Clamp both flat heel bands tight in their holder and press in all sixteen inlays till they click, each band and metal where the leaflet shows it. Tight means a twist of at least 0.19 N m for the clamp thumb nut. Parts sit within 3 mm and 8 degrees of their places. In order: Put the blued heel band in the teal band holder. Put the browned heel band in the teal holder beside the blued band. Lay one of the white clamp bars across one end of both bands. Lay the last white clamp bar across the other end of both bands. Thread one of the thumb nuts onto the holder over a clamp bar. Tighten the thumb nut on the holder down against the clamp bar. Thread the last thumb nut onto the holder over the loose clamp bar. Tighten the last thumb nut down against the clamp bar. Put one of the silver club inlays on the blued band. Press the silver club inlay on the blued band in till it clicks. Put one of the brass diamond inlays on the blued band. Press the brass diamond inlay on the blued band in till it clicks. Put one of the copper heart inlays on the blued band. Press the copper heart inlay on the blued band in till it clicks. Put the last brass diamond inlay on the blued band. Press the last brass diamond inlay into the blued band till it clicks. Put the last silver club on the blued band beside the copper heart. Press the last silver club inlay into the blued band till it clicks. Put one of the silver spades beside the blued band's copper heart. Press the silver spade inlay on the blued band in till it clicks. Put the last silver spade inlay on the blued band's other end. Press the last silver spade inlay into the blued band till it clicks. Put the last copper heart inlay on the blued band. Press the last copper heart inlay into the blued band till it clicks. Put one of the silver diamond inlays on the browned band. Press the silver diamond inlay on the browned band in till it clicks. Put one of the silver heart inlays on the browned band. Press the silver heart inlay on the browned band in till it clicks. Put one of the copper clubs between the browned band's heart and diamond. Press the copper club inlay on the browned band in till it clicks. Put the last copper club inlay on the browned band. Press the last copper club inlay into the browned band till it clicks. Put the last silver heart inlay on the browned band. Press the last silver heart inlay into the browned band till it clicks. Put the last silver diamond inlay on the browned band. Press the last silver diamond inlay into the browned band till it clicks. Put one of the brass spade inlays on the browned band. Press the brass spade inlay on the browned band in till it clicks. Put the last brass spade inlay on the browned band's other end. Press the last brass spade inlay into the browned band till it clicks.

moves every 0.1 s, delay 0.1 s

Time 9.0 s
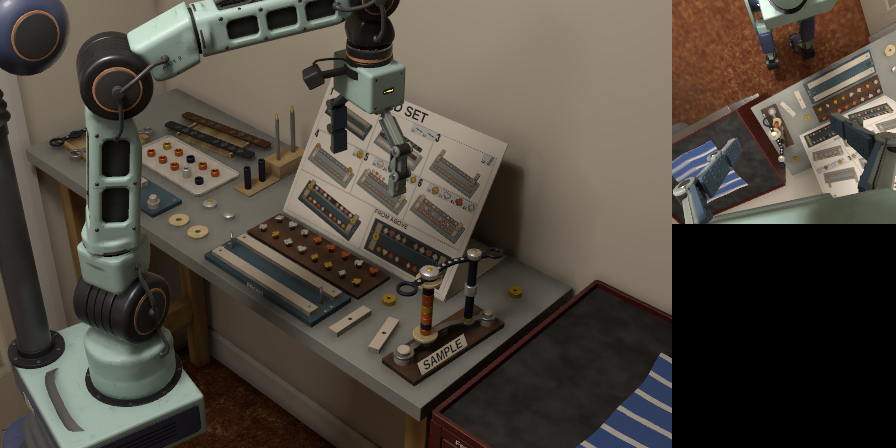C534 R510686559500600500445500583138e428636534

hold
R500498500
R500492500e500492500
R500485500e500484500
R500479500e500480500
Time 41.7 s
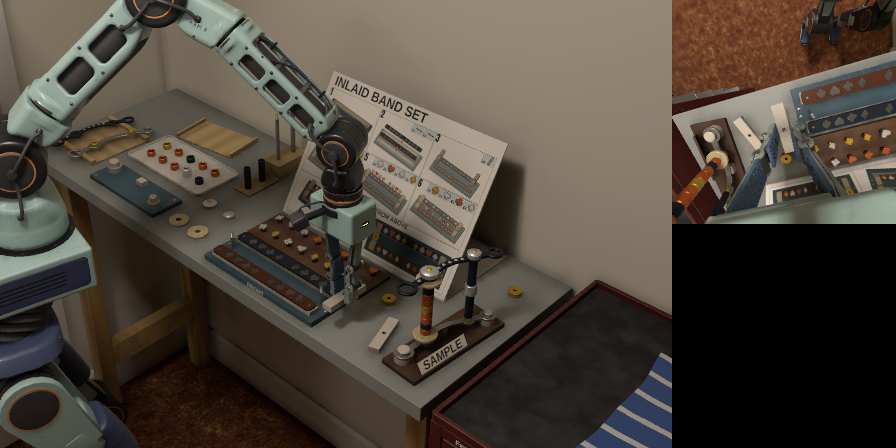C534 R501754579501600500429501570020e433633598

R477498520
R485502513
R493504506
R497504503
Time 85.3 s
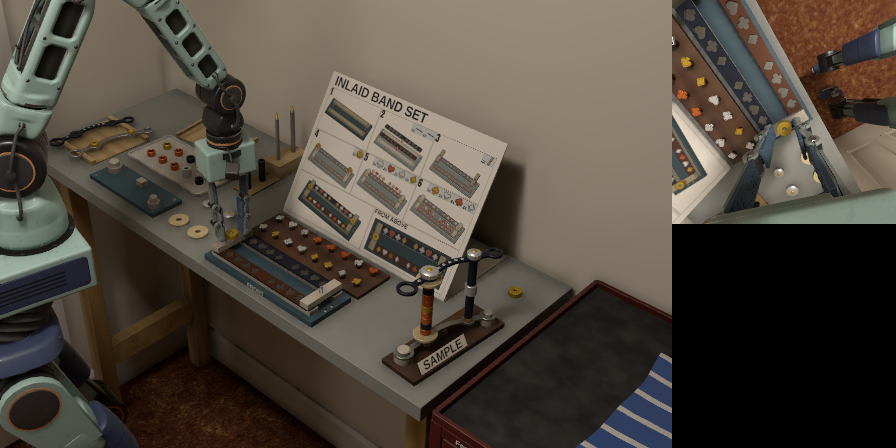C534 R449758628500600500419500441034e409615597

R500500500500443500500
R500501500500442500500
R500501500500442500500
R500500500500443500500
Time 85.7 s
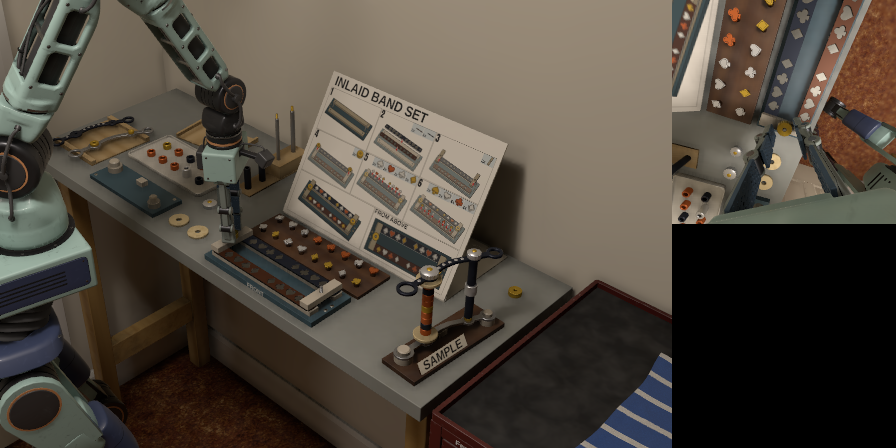C534 R449758628500600500494500400034e413617591

R500500500500453500500
R500500500500475500500
R500500500500493500500
hold
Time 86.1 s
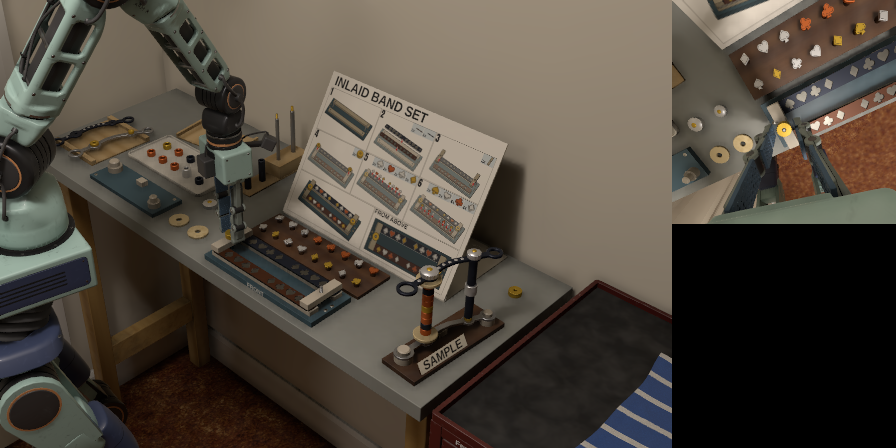C534 R449758628500600500557500418034e416618585

hold
R500500500500501500481
hold
R500500500500500500500
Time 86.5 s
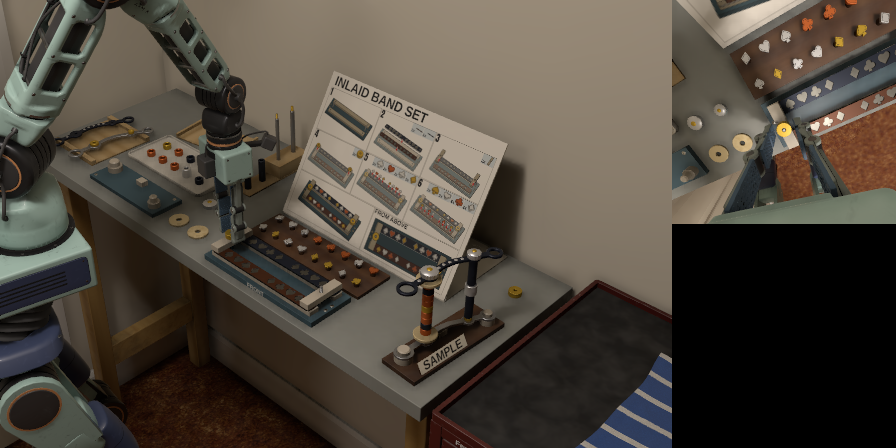C534 R449758628500600500557500418031e416618585

hold
hold
hold
R500500500500508500500
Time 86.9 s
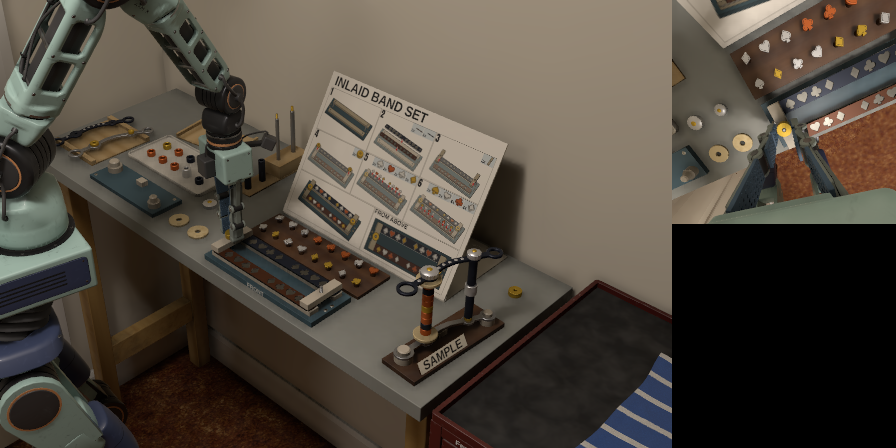C534 R449758628500600500557500418024e416618585

R500500500500529500500
R500500500500547500500
R500500500500554500500
R500500500500554500500
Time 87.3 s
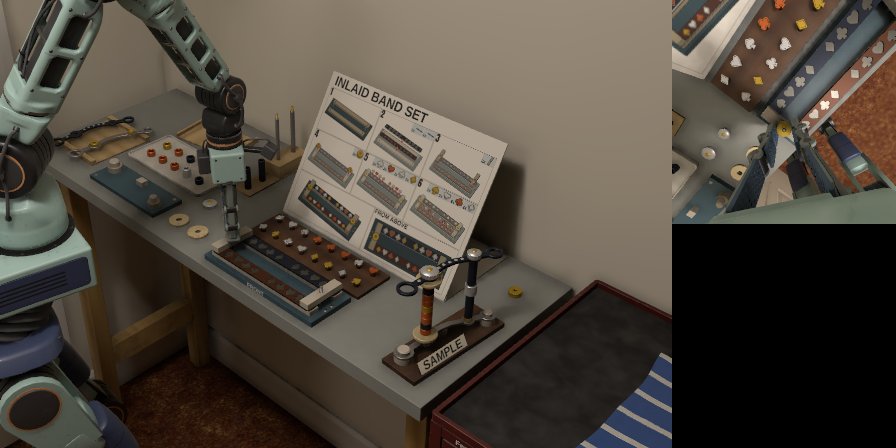C534 R449758628500600500511500401024e414617588

R500500500501554500500
R500500501501554500500
R500500501500554500500
R500500501500554500500
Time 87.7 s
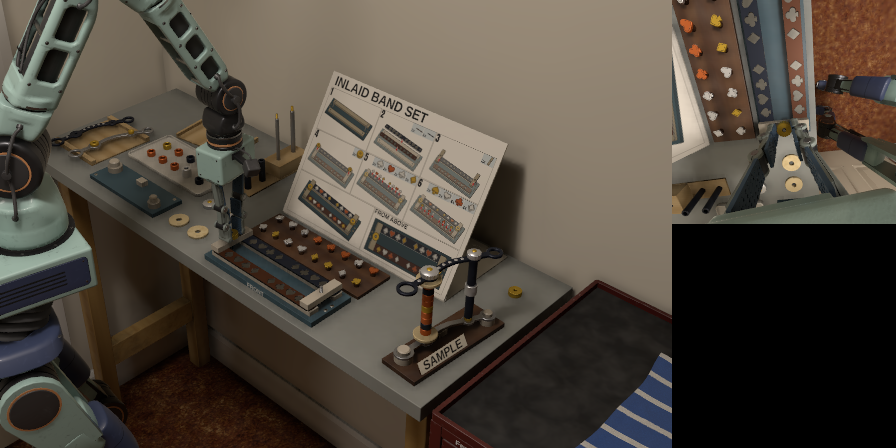C534 R449758628500600500434500425024e411616594

R500499501500553500500
R500499501501554500500
R500499501501554500500
R501499501500554500500
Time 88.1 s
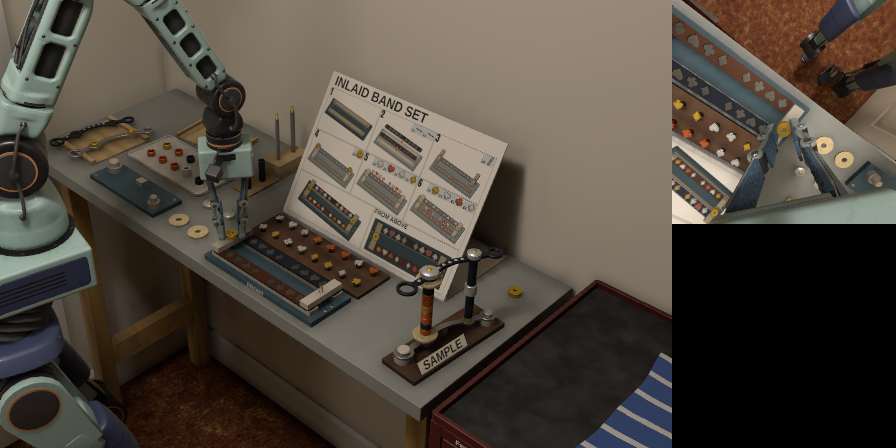C534 R449758627500600501400500498024e408615599

R501499501500553500500
R501499501500553500500
R501499501501554500500e492499514
R501499501501554500500
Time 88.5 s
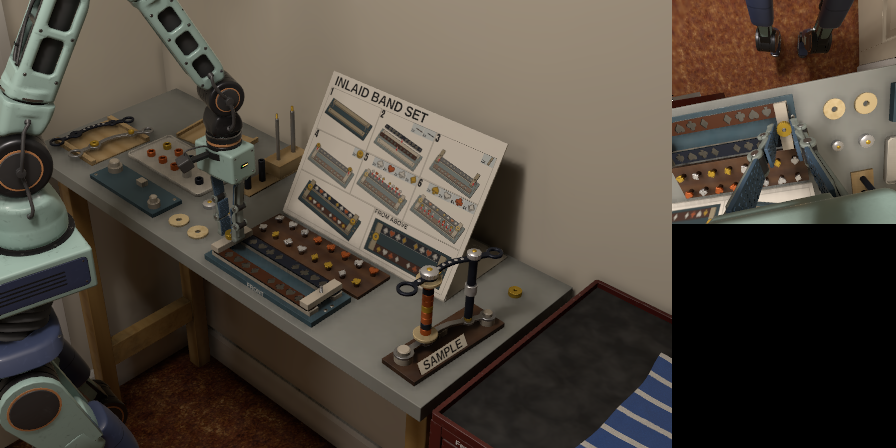C534 R448758628500600500430500572024e405615604

R501499501500553500500
R501499501500554500500
R501499501500554500500
R501499500500554499500
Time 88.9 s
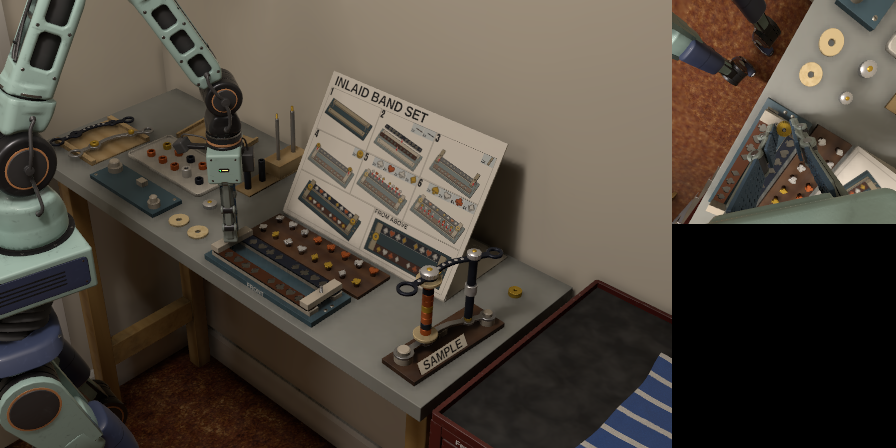C534 R448758628499600500506500600024e403615610

R501499500500553499500
R501499500501553500500
R501499500501554500500
R501499500500554500500
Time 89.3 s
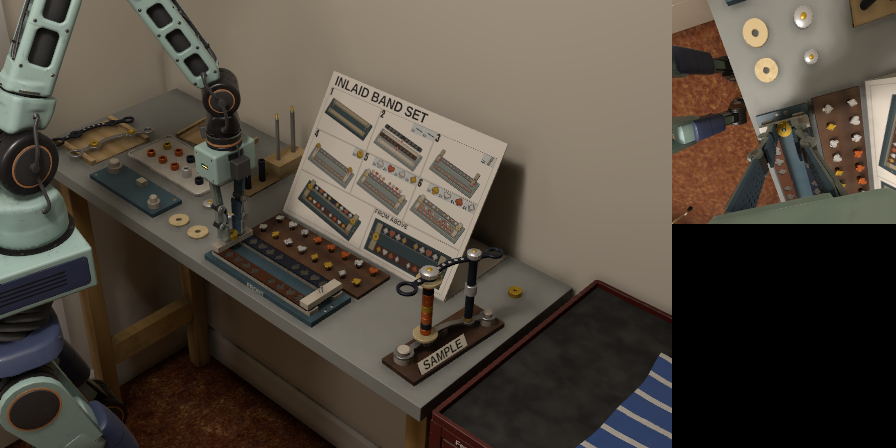C534 R449758628499600501577500564024e400616616

R501499500500553500500
R500499499500554500500
R500499499500554500500
R500499499500554500500
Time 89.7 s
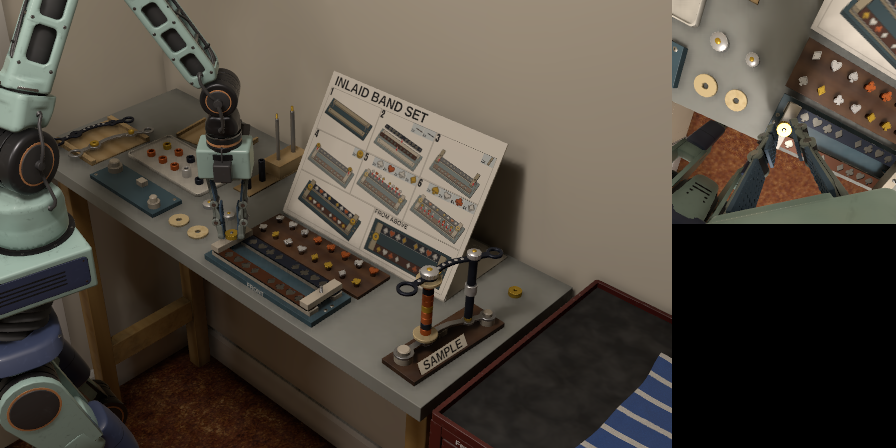C534 R449758628500600501599500487024e397617621

R500499499500554501500
R500499499500548501500
R500500500500493500500
hold
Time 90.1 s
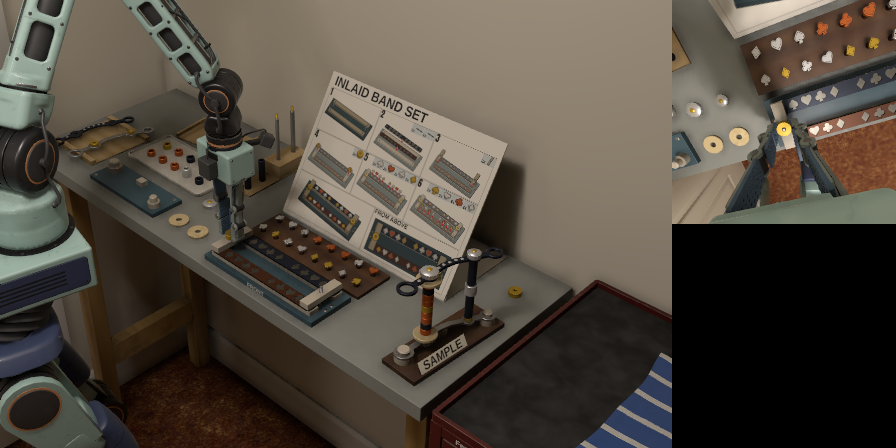C534 R449758628500600501569501428024e394619628

hold
hold
hold
R500500500500500500510
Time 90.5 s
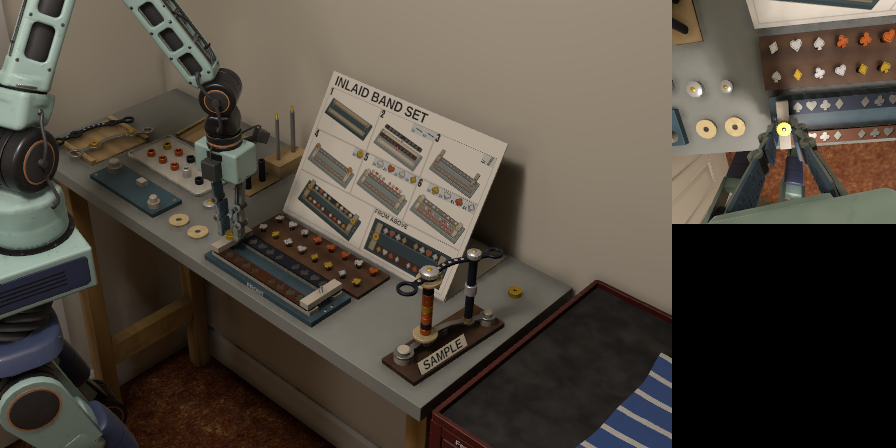C534 R449758628500600501583501445023e395619626

hold
hold
hold
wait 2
R500497500
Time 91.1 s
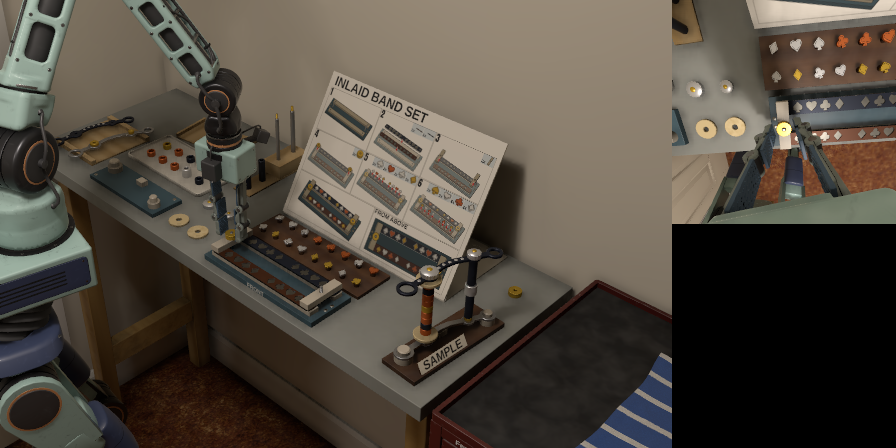C534 R449758628500600501583501445034e395619626

R500492500
R500483500
R500477500
R500477500499500500500
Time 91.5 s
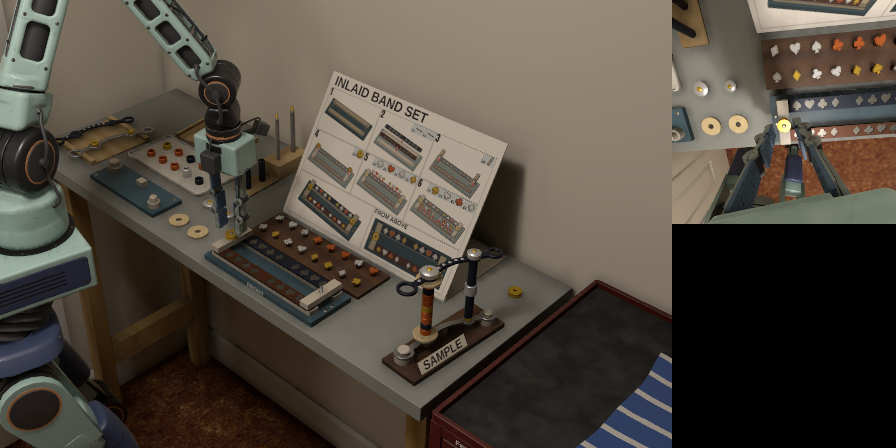C534 R449753628500600501583500445034e392617624

R500481500
R500489500
hold
hold
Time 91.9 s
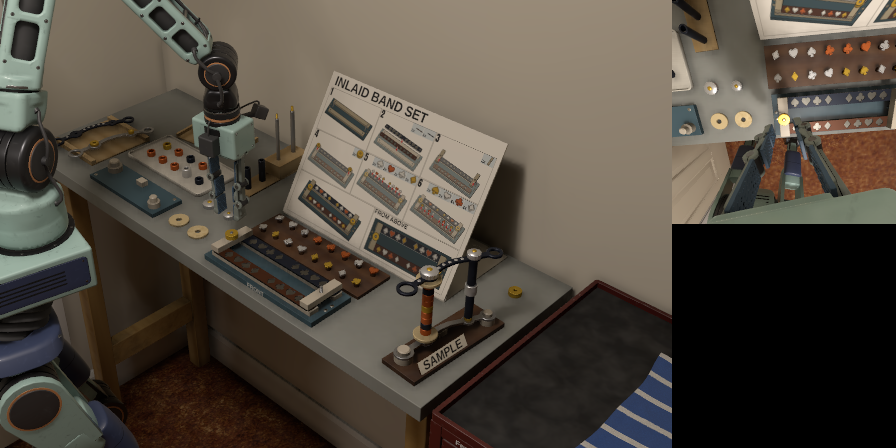C534 R449746628500600500583500445034e387614620

hold
hold
B501498500
B501494500
B502490500
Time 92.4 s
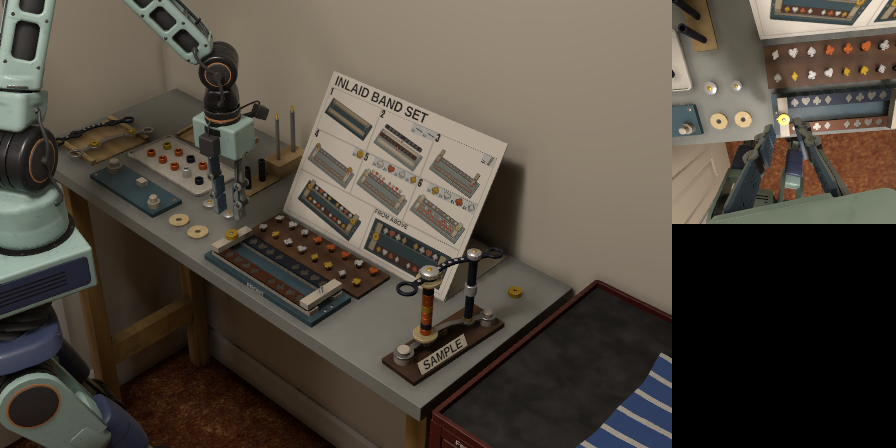C534 R449746627500600500583500445034e388614620

B503485500
R500500500 B505481500
B505478500
B506475500
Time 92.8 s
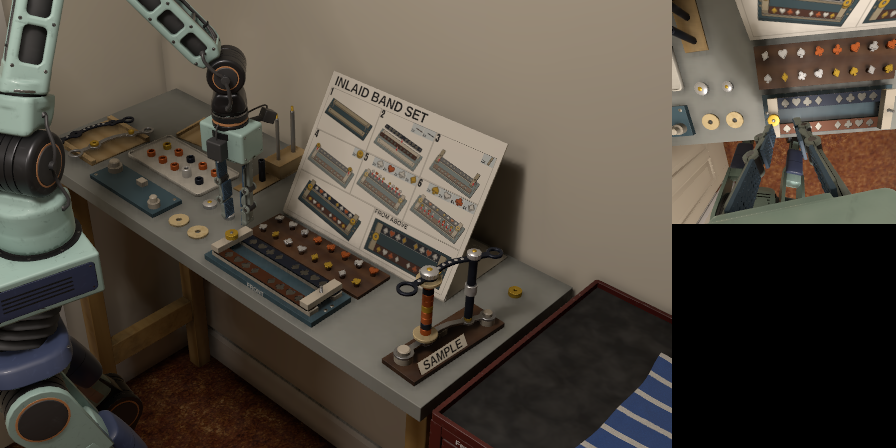C534 R454746623500600500583500445034e392614615

B507472500
B507469500
B507467499
B508466499
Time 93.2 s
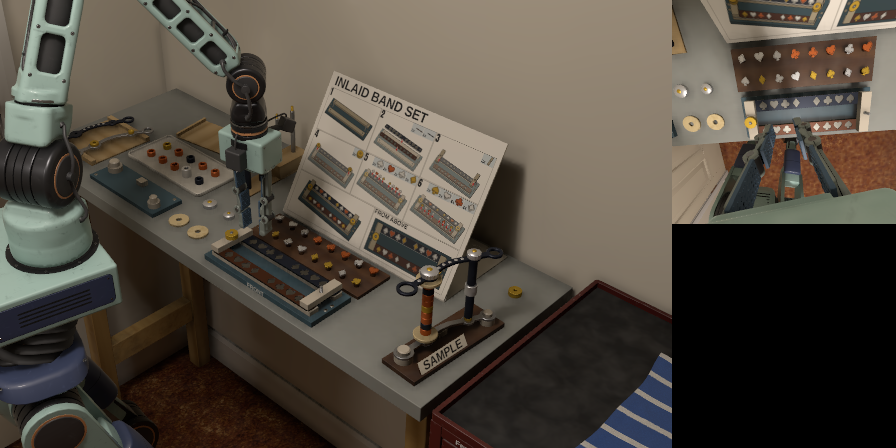C534 R463746614500600500583500445034e401614607

B509464500
B509463500
B508463500
B508463500
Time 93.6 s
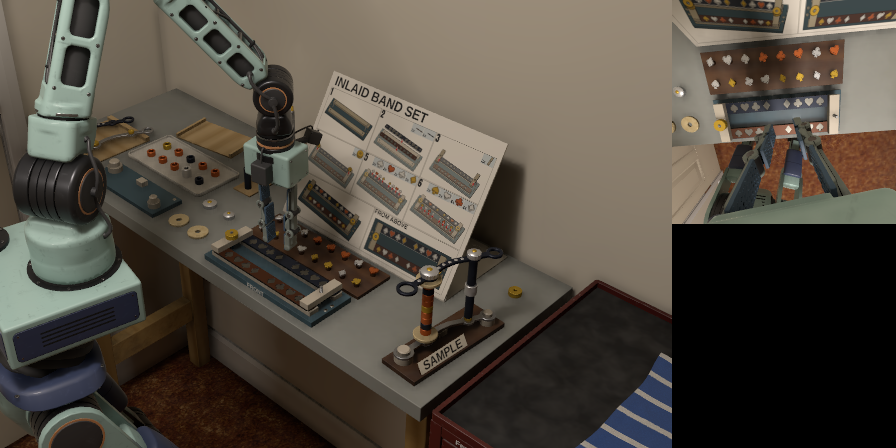C534 R475746603500600500583500445034e413614595

B508463500
B508465500
B508467500
B508468499
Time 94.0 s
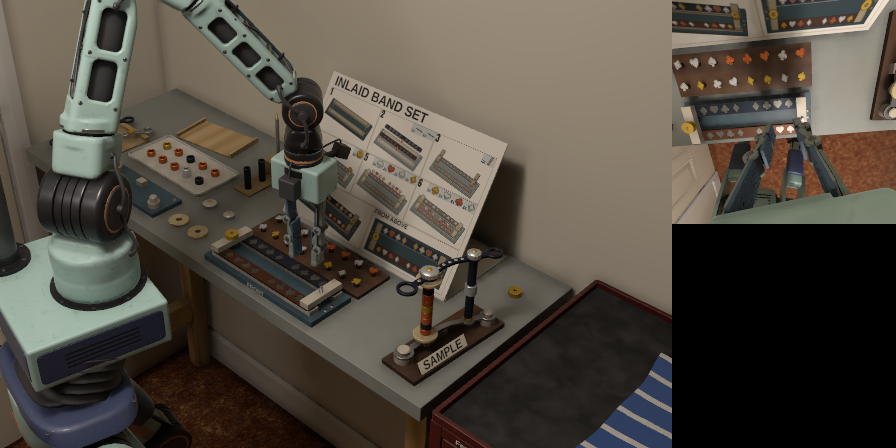C534 R487746591500600500583500444034e425614584

B507471499
B506474500
B505477500
B505480500
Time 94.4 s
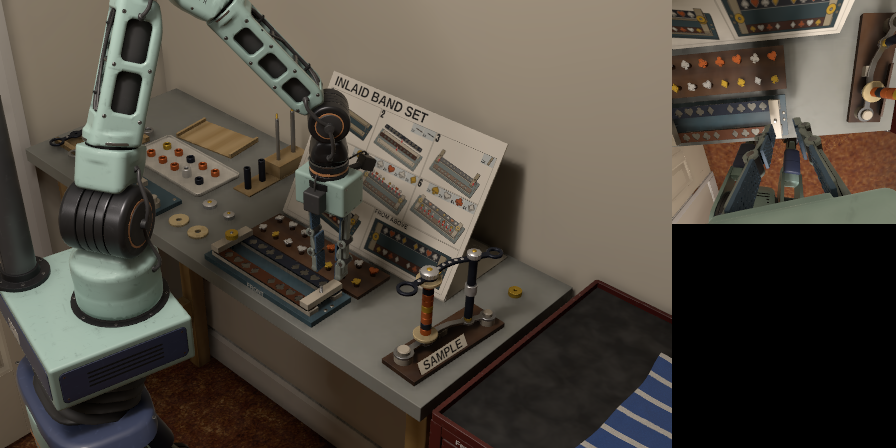C534 R496746582500600500583500444034e435614574

B504484500
B503488500
B502492500
hold
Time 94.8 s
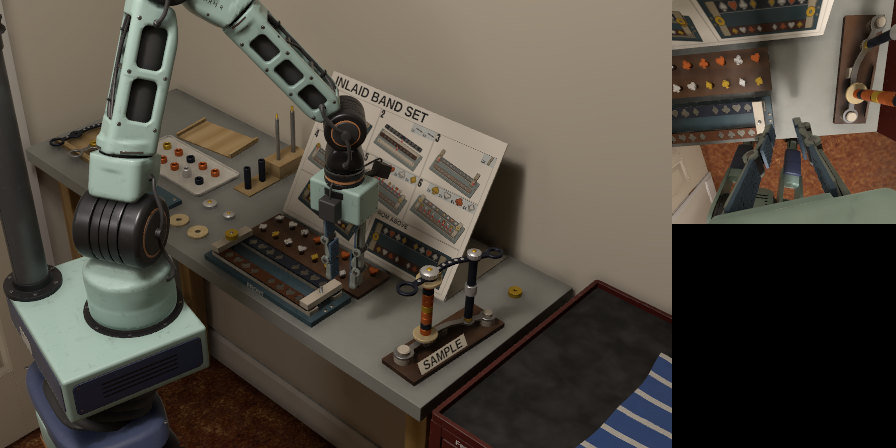C534 R502746577500600500583500444034e440614569

hold
hold
hold
hold
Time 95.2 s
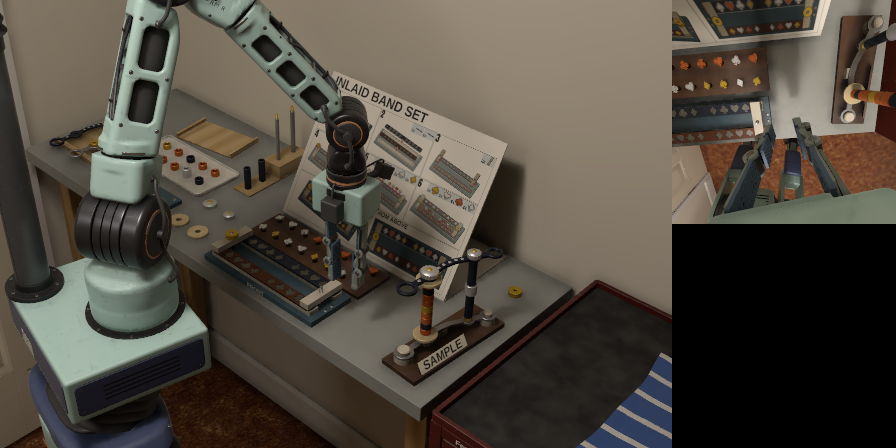C534 R502746576500600500583500444034e441614569

R506497501500491500504
R512493503500481500500
R521489505500469500500
R527486506500459500500
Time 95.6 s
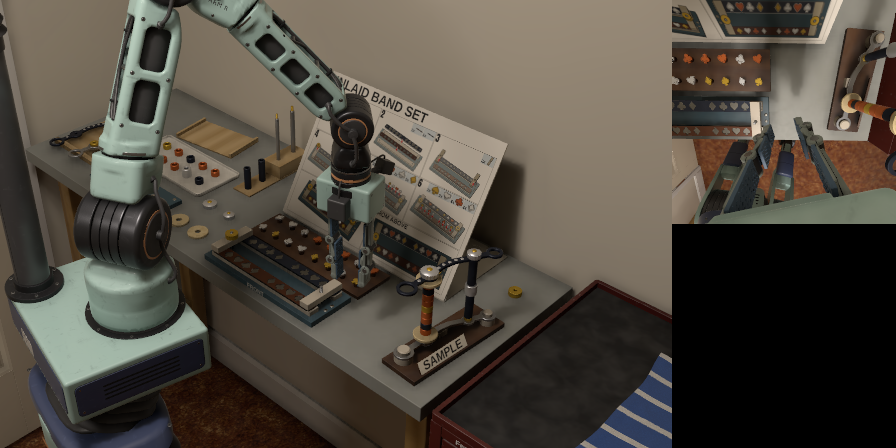C534 R505745577500600500590500457038e442614568

R531484507500454500500
R532483507500452500500
R531483506500452500500
R531484506500453499500
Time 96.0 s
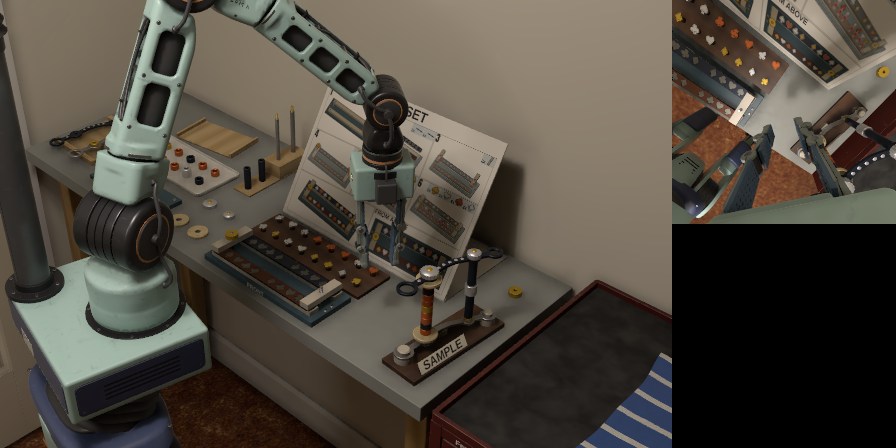C534 R518738580499600500597501523038e449615567

R531484507500452499500
R531484507500452500500
R531484507500453500500
R531484507500453500500
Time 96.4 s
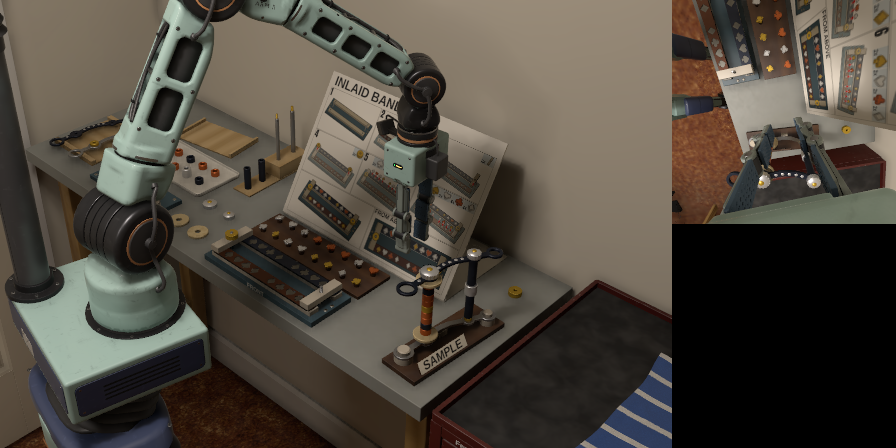C534 R532731583500600500557501582038e457618566

R531484507500452500500
R531484507501452500500
R532484507501452499500
R531486507500452499500
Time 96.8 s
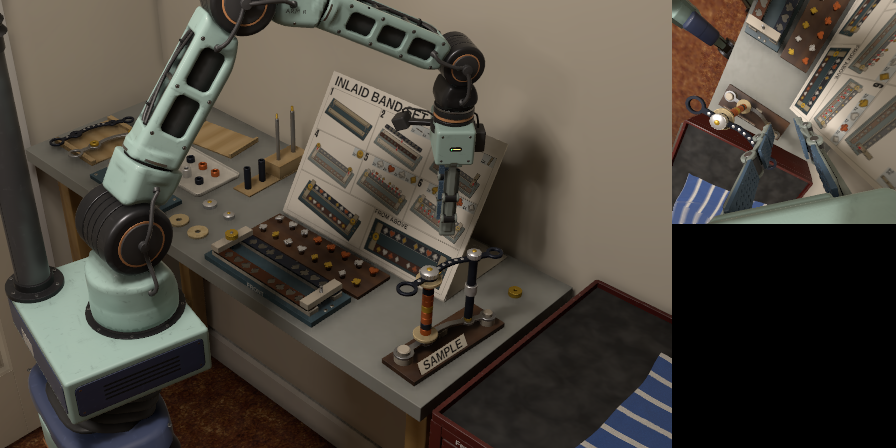C534 R545723587499600500488500599038e467622564

R529498509500456500500
R528511511500458500500
R527527510500457499500
R525537508500456499500
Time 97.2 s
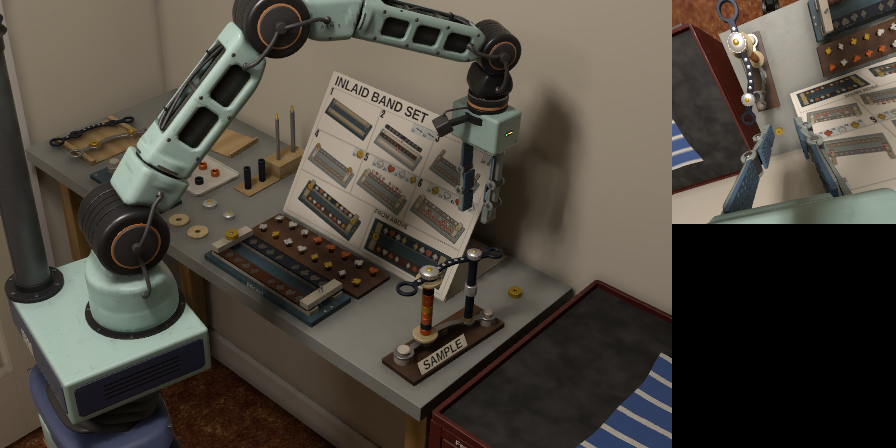C534 R559722591499600500427499569038e478630564

R525542506500454499500
R526544505501453500500
R525543505501453500500
R524543505500454499500
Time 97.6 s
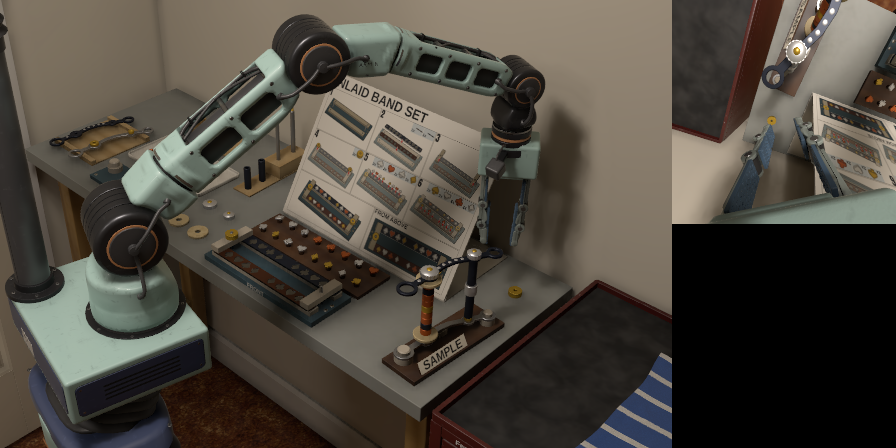C534 R570740594499600500400499506038e492644563

R519541505500464499500
R513536504501476499500
R507528502501486499500
R503518501
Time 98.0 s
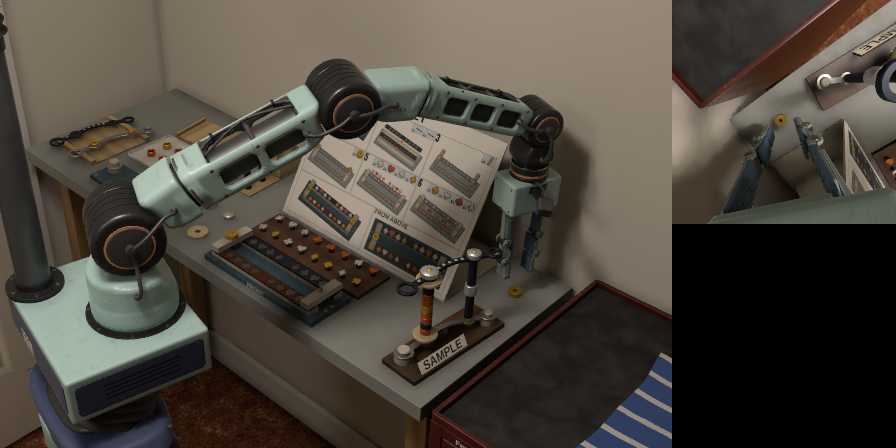C534 R578757596498600500412499453038e502660563

R501508500500499499500
R500502500
hold
hold
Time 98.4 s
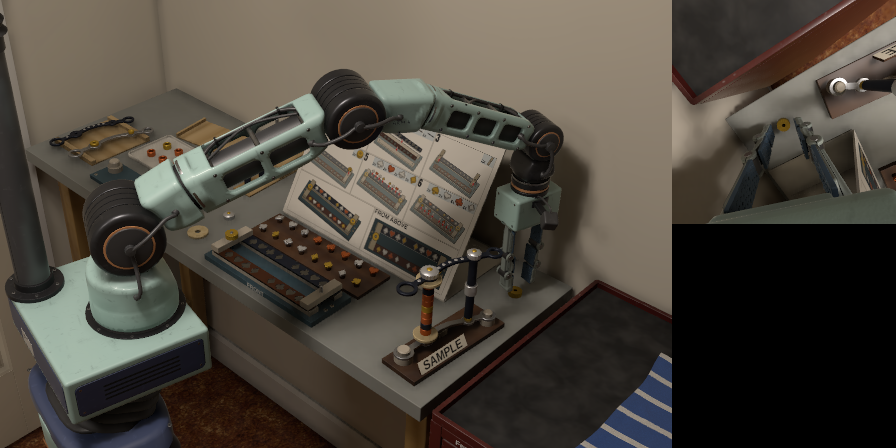C534 R579762596499600500414499449038e503663563

hold
R500502501
R500506501
R500511501
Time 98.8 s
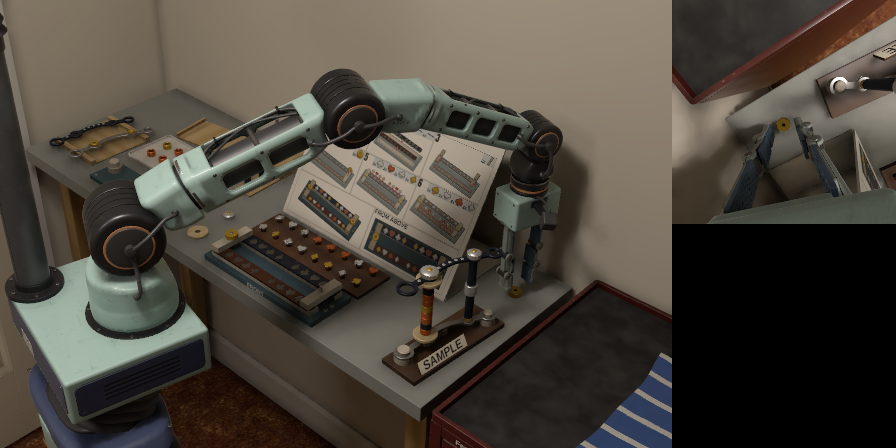C534 R579763596499600500414500449038e503663563

R500513501500500499500
R500511501
R500508501e500503504
Re500502503
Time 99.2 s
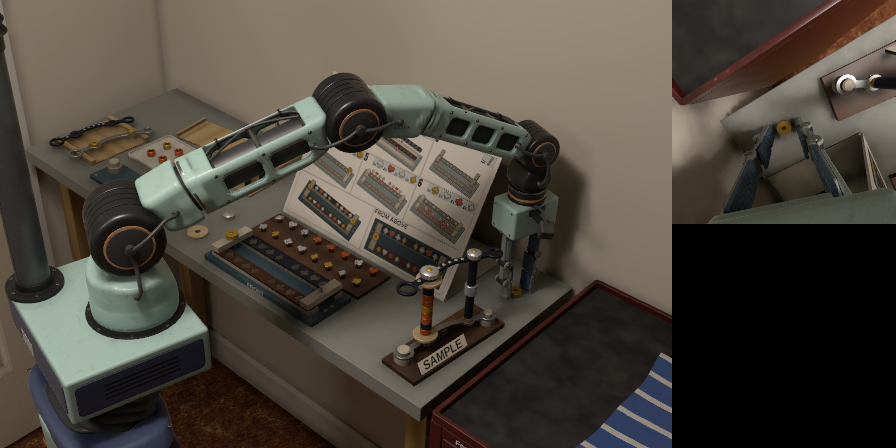C534 R579768597500600500414500449038e503665564

hold
R500500499500500500480
hold
hold
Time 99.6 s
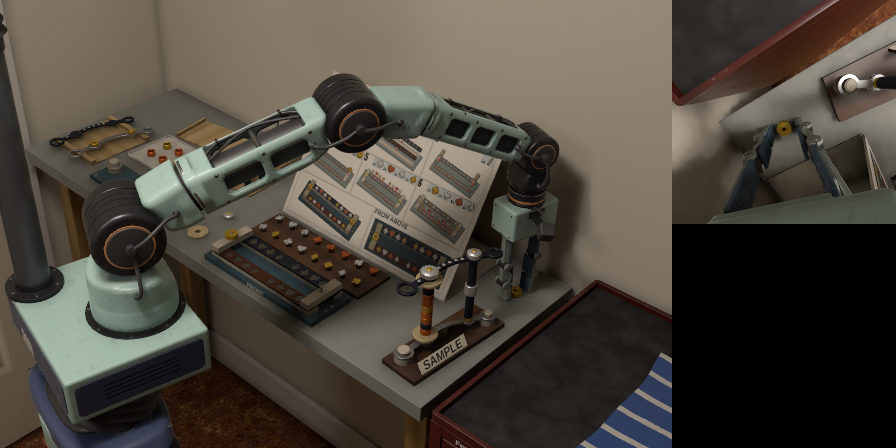C534 R579768597500600500414500449034e503665564

hold
hold
hold
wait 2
R499490500
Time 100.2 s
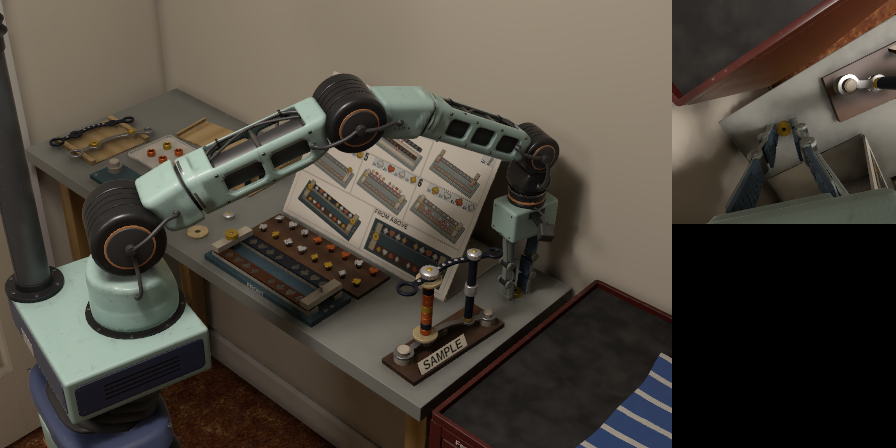C534 R579768597500600500414500449024e503665564

R498479500500499500500
R496465500
R495455499500499500500
R490450499
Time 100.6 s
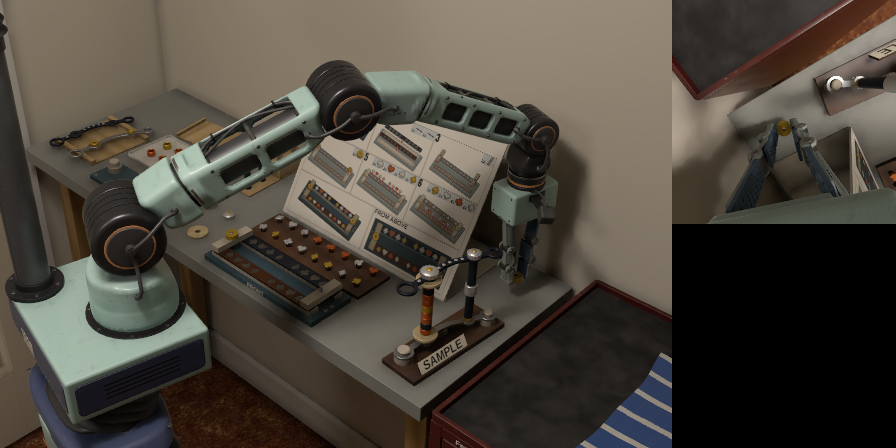C534 R578757597501600500415501448024e501660564

R486451499500500501500
R482452499
R479456498500499501500
R471469497500493501500
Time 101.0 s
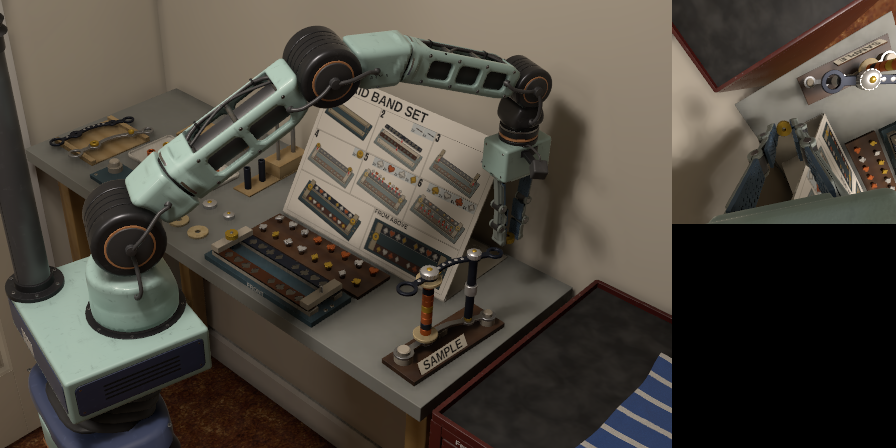C534 R571736596501600501415501448024e494645561

R462484497500487501500
R455497497500480501500
R452505496499475501500
R451512495499470501500
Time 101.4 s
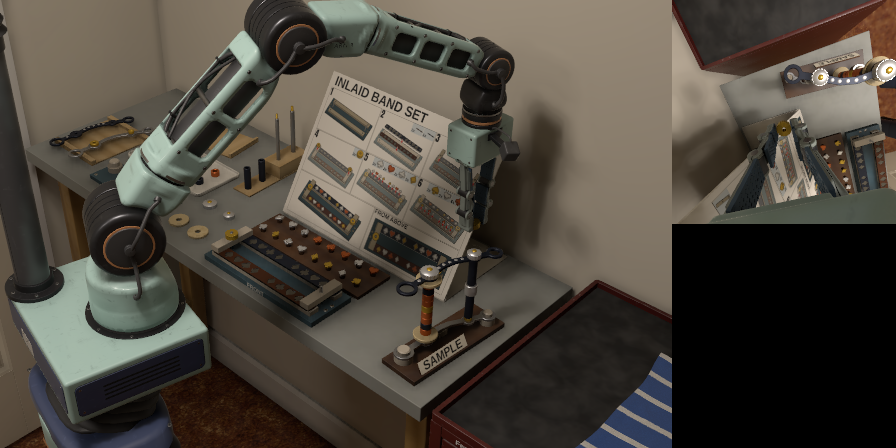C534 R554730594500600501430501429024e482630556

R452516494500467501500
R452518494500466501500
R452518494500465500500
R452518495500465500500
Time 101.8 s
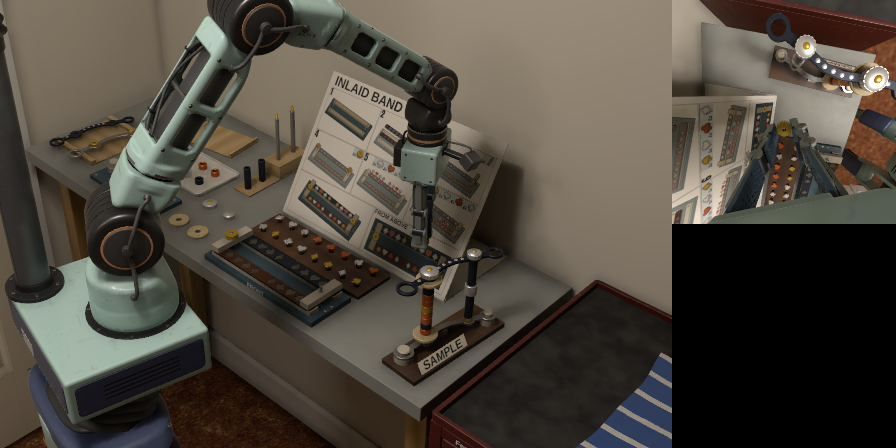C534 R532737591500600501473501404024e471621550

R453518494500465501500e481489494
R453518494500466501500
R452518495499465501500
R453517494499466500500
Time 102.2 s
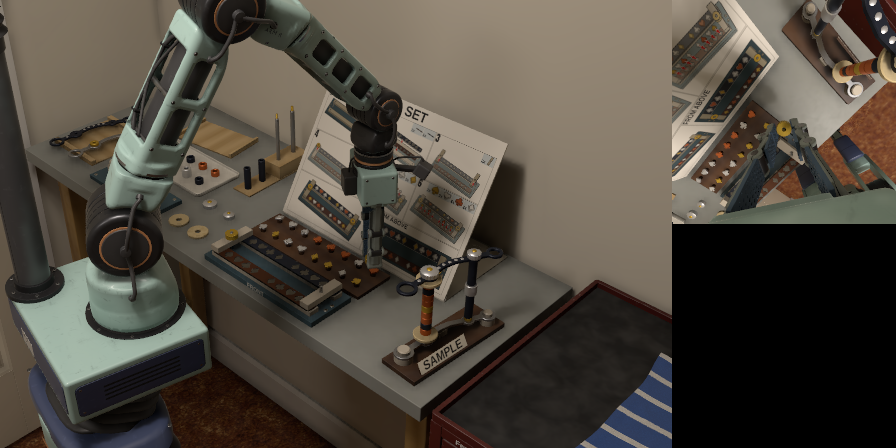C534 R511745589500600501527501404024e462615547

R456517494500468501500
R464516496500474501500e498498492
R477512498500483501500e505501492
R489508499500491501500e506502494
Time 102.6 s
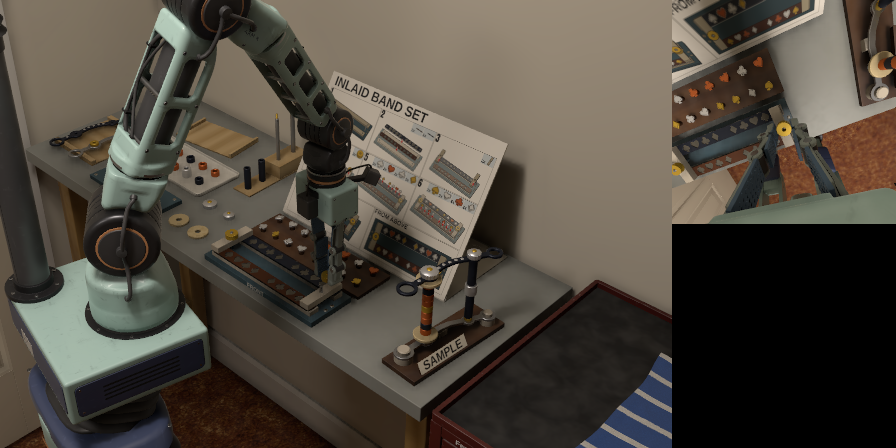C534 R494752586500600500565500424024e458613545

R496505499e506502497
Re504501498
R500501500
hold
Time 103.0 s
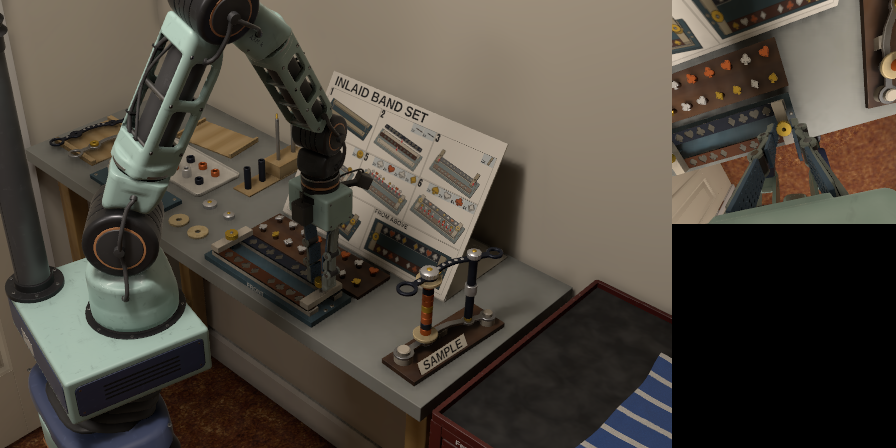C534 R492754586500600501569501428024e460614543

hold
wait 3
R499501500e503501496
R499503500e505502495
R500504500e506502497
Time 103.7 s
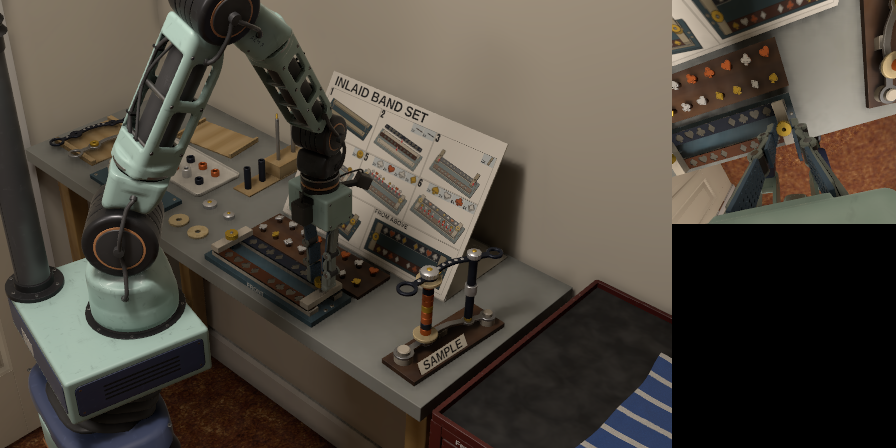C534 R491754586500600501569501428024e461614542

R500504500e506502498
R501505500e506503498
R500505500e506503498
R500504501e505502500
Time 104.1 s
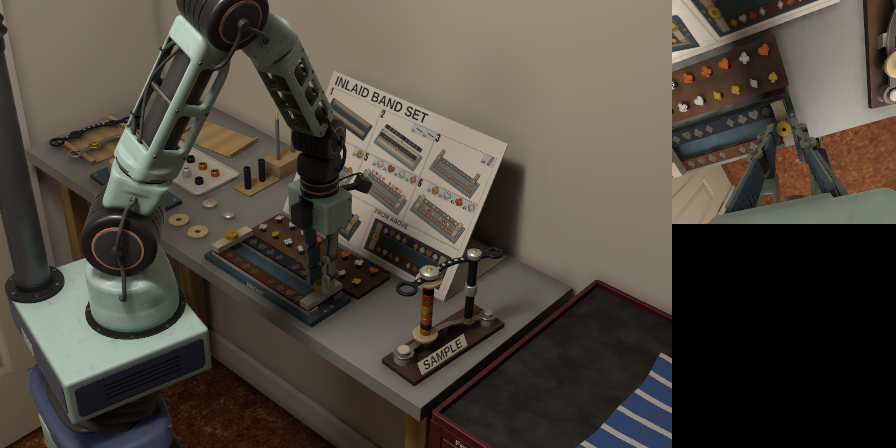C534 R491756586500600501569501428024e464615541

R500503500e503501500
Re501500500
hold
hold
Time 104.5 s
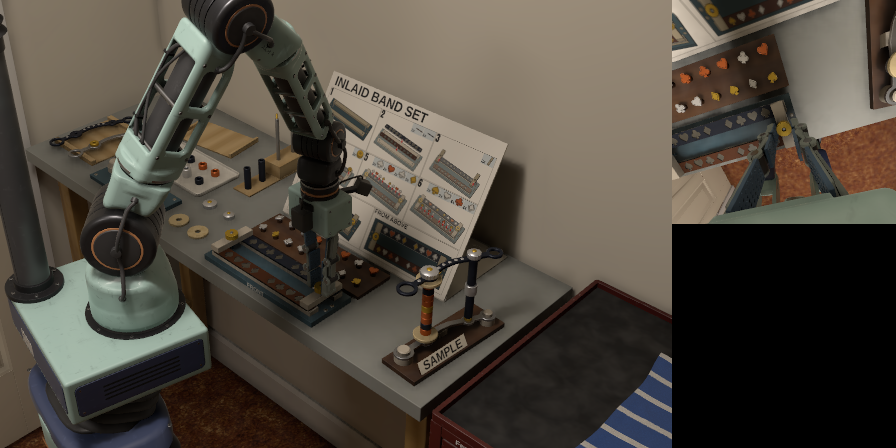C534 R491757586500600501569501427024e465616541

R500501501501523500490
R500501501501546500500
R500501501500553500500
R500501501500553500500
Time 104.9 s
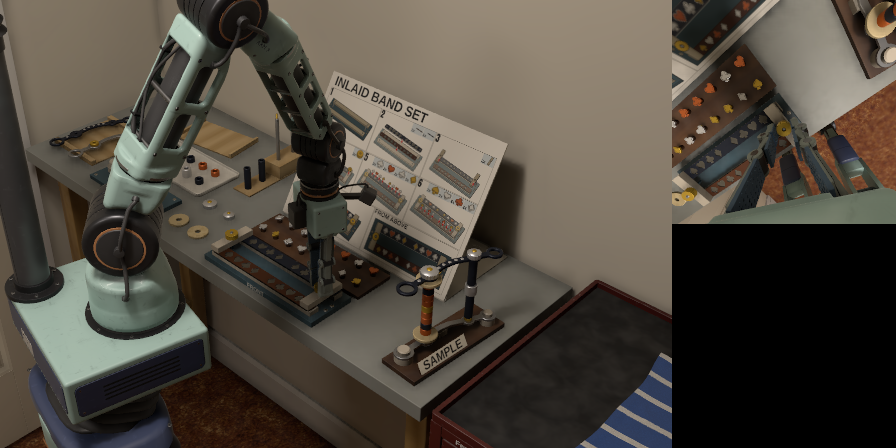C534 R491757586500600501531501405024e463615543

R500501501501555500500
R500501501501555500500
R500501501501554501500
R500501501501554501500
